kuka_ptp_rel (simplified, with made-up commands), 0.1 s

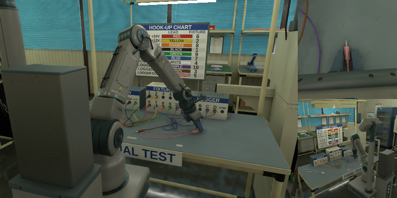R joints 1 36 -30 111 8 11 24, 557 -288 15, 29 -40 -87, -81 -59 0, 18. Torso joints 414. Base. Camera -499 -311 466, 93 26 -28, 27 -96 0

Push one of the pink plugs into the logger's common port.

PTP_REL {A1 -0.37, A2 0.05, A3 -0.30, A4 0.25, A5 -0.13, A6 -0.55, A7 0.04}
GRIP(0.3)
